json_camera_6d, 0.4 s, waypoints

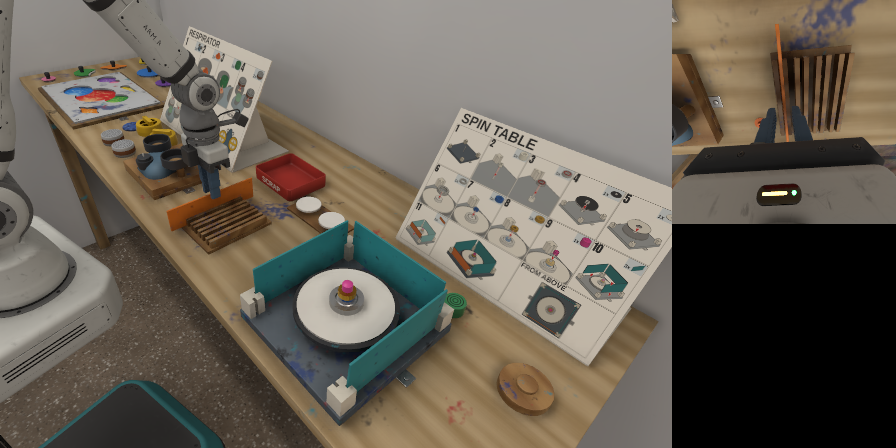R -274 -76 937, -4 80 60, 68 46 -56, 22. Base. Camera 1443, 4 -79 -61
{"arm": {"position": [-0.274, -0.076, 0.937], "rotation": [0.729, -0.387, 0.565, 0.683, 0.463, -0.565], "gripper": 0.022}, "base": [0.000, 0.000, 0.000]}

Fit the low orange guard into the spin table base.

{"arm": {"position": [-0.275, -0.063, 0.947], "rotation": [0.729, -0.389, 0.563, 0.683, 0.463, -0.564], "gripper": 0.022}, "base": [0.000, 0.000, 0.000]}
